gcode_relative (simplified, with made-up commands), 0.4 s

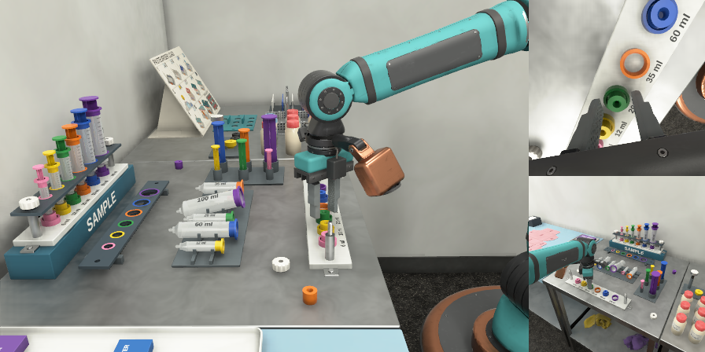R 574 -99 39, 0 0 -100, -97 -26 0, 36. Camera 941 641 430, -29 -88 -36, -94 33 -4

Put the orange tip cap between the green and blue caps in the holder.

G91 G1 X31.2 Y50.2 Z47.5
